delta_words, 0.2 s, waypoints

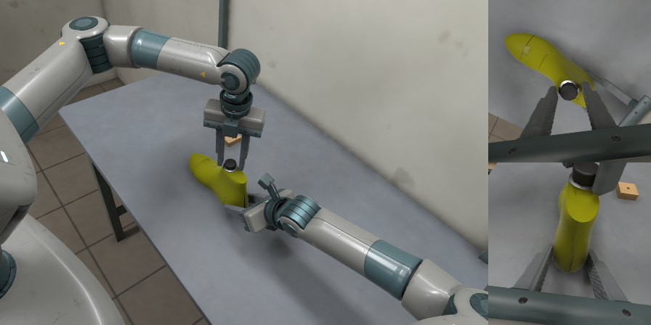R 48 775 581, -45 66 60, 80 0 60, 56. L 21 659 620, 0 100 0, 98 0 -21, 42. Base. Camera 803, 6 73 68, 100 -8 0

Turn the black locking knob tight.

R left 1 up 1 tipaway 0 close 10 L down 1 ccw 57 B500500500
